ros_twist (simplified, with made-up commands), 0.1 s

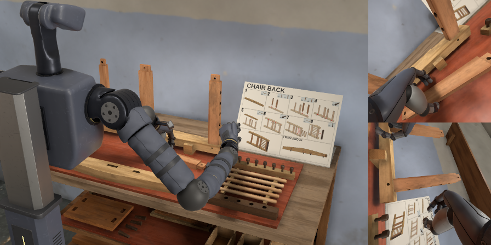R 575 -428 161, 90 -22 -38, 42 68 60, 9, tips 15 30 123, 16 64 124, 6 44 74, -10 40 65, -21 39 59. L 533 -134 55, 0 0 -100, -99 13 0, 53, tips 15 -13 124, 24 -81 125, 6 -81 125, -10 -40 66, -21 -39 60. Base. Camera -985 -917 1000, 82 38 -43, 41 -91 -1

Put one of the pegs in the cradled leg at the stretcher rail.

right_twist: {linear: {x: -0.006, y: -0.087, z: -0.015}, angular: {x: 0.56, y: 0.27, z: -0.34}}
right_gripper: {position: 0.013}
right_thumb: {thumb_x: 0.003, thumb_y: -0.037, thumb_z: 0.012}
right_index: {index_x: -0.003, index_y: 0.042, index_z: 0.010}
right_middle: {middle_x: 0.000, middle_y: 0.000, middle_z: 0.000}
right_ring: {ring_x: 0.000, ring_y: 0.000, ring_z: 0.000}
right_little: {little_x: 0.000, little_y: 0.000, little_z: 0.000}
left_twist: {linear: {x: 0.000, y: 0.000, z: 0.000}, angular: {x: 0.00, y: 0.00, z: 0.00}}
left_gripper: {position: 0.053}
left_thumb: {thumb_x: 0.000, thumb_y: 0.000, thumb_z: 0.000}
left_index: {index_x: 0.000, index_y: 0.000, index_z: 0.000}
left_middle: {middle_x: 0.000, middle_y: 0.000, middle_z: 0.000}
left_ring: {ring_x: 0.000, ring_y: 0.000, ring_z: 0.000}
left_little: {little_x: 0.000, little_y: 0.000, little_z: 0.000}
cmd_vel: {linear: {x: 0.000, y: 0.000}, angular: {z: 0.00}}
